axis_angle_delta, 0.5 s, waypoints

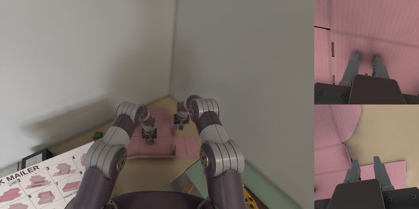R 575 -156 76, 11 -4 -99, 1 -100 4, 30. L 493 53 15, 0 0 -100, 0 -100 0, 30. Base. Camera 22 1 820, 72 0 -69, 1 -100 0

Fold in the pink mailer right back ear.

right position: 0.1 5.1 -1.6; rotation: 0.09 1.00 0.00 3.6; gripper: 3.0
left position: 0.0 -0.1 -0.9; rotation: 0.18 0.67 0.72 0.3; gripper: 3.0
base: 0.0 0.0 0.0
